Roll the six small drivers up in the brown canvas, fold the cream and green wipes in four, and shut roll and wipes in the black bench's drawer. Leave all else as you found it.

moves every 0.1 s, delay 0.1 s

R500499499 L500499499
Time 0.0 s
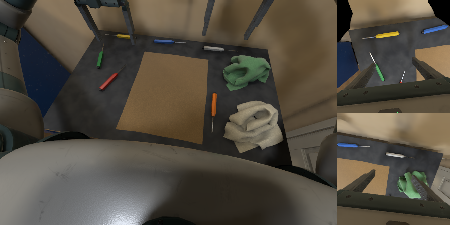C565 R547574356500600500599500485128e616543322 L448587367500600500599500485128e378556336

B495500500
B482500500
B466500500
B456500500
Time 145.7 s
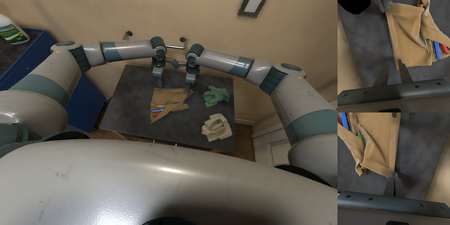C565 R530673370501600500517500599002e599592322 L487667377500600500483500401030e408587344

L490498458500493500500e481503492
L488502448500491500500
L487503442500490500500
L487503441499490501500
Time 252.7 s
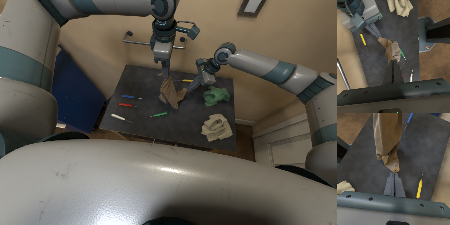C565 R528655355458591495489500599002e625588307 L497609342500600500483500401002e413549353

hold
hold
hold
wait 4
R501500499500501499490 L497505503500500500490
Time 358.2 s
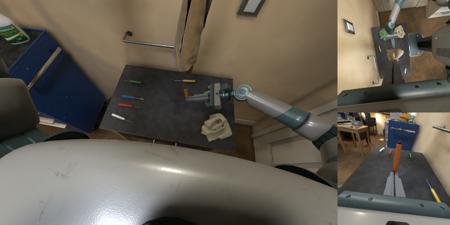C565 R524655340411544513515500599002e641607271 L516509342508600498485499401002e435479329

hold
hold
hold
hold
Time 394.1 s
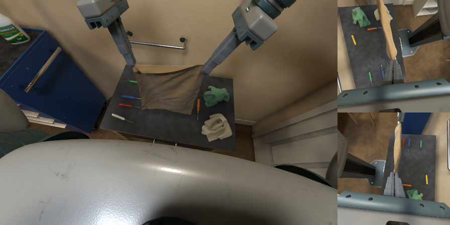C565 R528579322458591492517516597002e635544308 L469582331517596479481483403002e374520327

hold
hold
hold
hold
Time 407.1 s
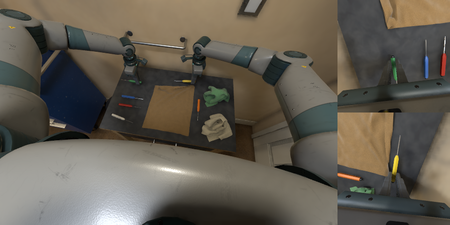C565 R538673382500600501506499600014e600582325 L448674385500600501483501401014e388562341

R478497439499505500500e512505493 L511485475
R477499438499505501500e509508493 L512490473
R477499438499505501500e505509494 L513492472
R477499437499505501500 L514494471
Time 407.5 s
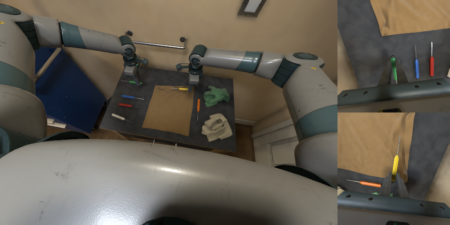C565 R531671362500600501511499599014e604584323 L452669377500600500483500402014e387559341

R477499437499505500500 L514495470
R478500440499505500500 L514495471500501500500
R482506451499504500500 L514495471
R488512465499503500500 L514495471
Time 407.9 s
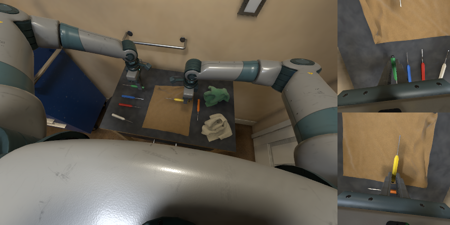C565 R523672342500600501517499599014e604589321 L456668367500600500482500402014e387559341

R494517480 L515495471
R497519490 L514495472e507499504
R499517496 L512496476
R500513498 L509496481
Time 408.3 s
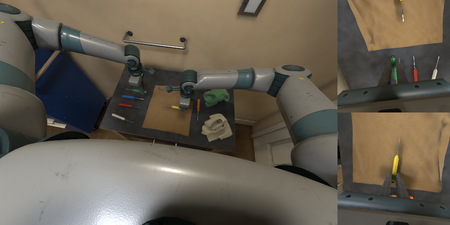C565 R521677335500600500519500598014e602593320 L461667358500600500482500402014e388559342

R500507499
L503498494
L501499497
hold
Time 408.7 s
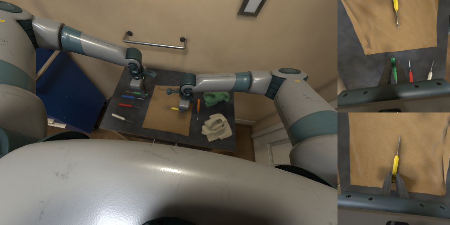C565 R521680335500600500519500598014e602594319 L463666355500600500482500402014e388559342

hold
hold
R501499499500500500514
R501499499500500500509
hold
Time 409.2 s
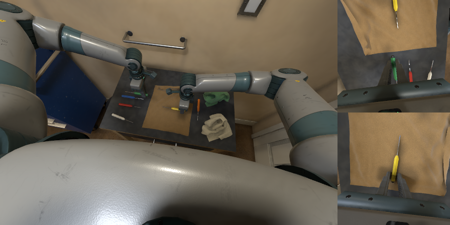C565 R521680335500600500519500598027e602595319 L463666354500600500482500402014e388559342

hold
hold
hold
R500493499
R500482499
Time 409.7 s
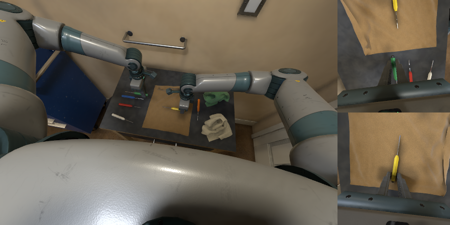C565 R521680335500600500519500598023e602594319 L463666354500600500482500402014e388559342

R502472500500497500500
R505468502500492500500e507475508
R509473503500486500500e509476506
R512483505500482500500e510480503
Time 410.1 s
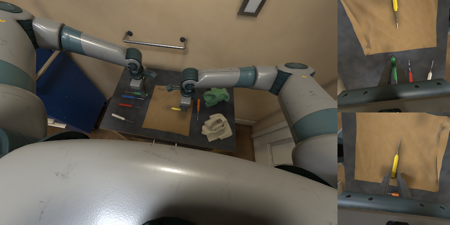C565 R521671335500600500514500599023e603590321 L463666354500600500482500402014e388559342

R513493505500479500500e510485501
R514497506500478500500e509488500
R514499507500477500500
R514498507500477500500
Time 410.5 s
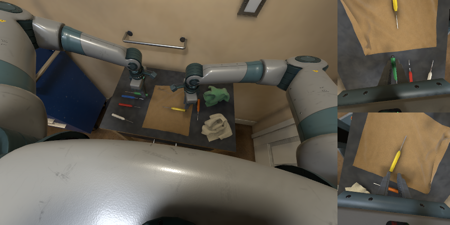C565 R526668338500600500486500599023e607583322 L463666354500600500482500402014e388559342

R514499506500477500500
R514499506500477500500
R514499506500477500503
R514499506500478500500
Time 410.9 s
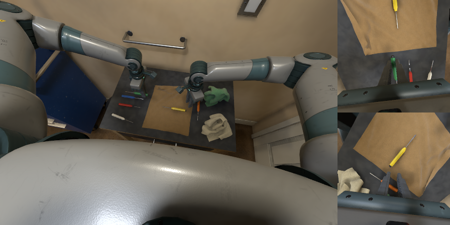C565 R531668340500600500460500591027e611579321 L463666354500600500482500402014e388559342

R514499506500478500500
R514498507500478500500
R514498507500477500500
R513499506500477500500
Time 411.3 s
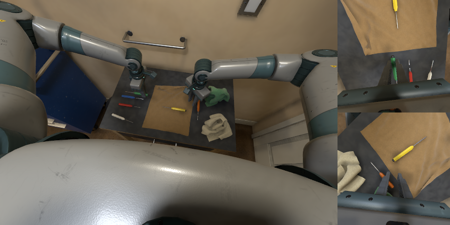C565 R535668343500600500437500578026e613576320 L463666354500600500482500402014e388559342

R514499505500477500500
R514499506501477500500
R514498507501477500500
R513499506500478500500e506489499
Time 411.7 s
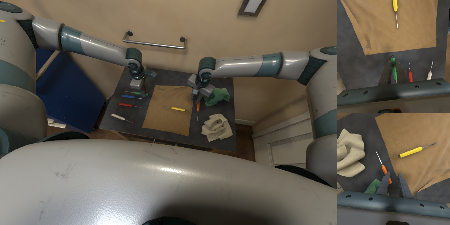C565 R540668345500600500418500558026e616573319 L462666354500600500482500402014e388559342

R514499506500478500500
R514499506500478500500
R514498506500477500500
R513499506500477500500
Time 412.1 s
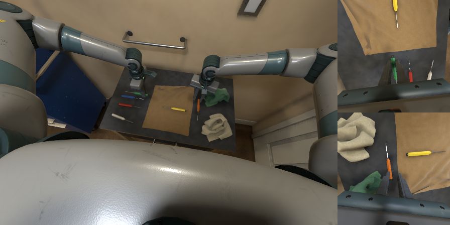C565 R544668347500600500407500538026e618571319 L463666354500600500482500402014e388559342

R511505505500480500500
R508514504500486500500
R506522502500492500500
R503527500
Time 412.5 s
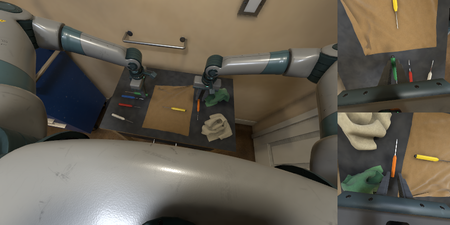C565 R548672350500600500401500516026e619571318 L462666354500600500482500402014e388559342

R501526499
R500521499
R500513499
R500506499501500500500
